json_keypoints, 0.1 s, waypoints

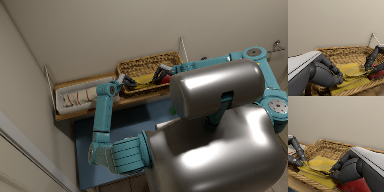R 519 3 499, 0 62 -79, 100 0 1, 0, tips 12 44 124, 21 49 125, 3 54 127. L 520 120 500, 0 -72 -70, -100 0 0, 0, tips 15 -40 125, 22 -52 126, 3 -45 124. Base. Camera -242 246 1386, 60 -14 -79, -27 -96 -3
{"right": {"points": [518.1, -70.9, 593.5, 508.6, 3.1, 499.0, 528.6, 3.2, 499.1], "thumb": [12.5, 44.2, 123.8], "index": [21.4, 49.1, 125.2], "middle": [3.2, 54.5, 126.9]}, "left": {"points": [520.0, 205.9, 583.5, 509.7, 119.6, 500.1, 529.7, 119.6, 500.0], "thumb": [15.2, -40.1, 124.9], "index": [22.2, -51.8, 126.1], "middle": [3.3, -45.3, 123.5]}, "base": [0.0, 0.0, 0.000]}

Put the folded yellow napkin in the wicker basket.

{"right": {"points": [514.7, -69.8, 587.4, 506.5, 4.1, 492.7, 526.5, 4.2, 493.1], "thumb": [20.1, 80.6, 102.6], "index": [18.4, 24.9, 111.9], "middle": [5.0, 38.3, 118.3]}, "left": {"points": [517.2, 206.8, 577.3, 506.6, 120.6, 494.0, 526.8, 120.6, 493.9], "thumb": [20.2, -79.1, 102.2], "index": [17.3, -22.0, 109.8], "middle": [4.9, -36.7, 118.5]}, "base": [-0.2, -0.1, 0.000]}
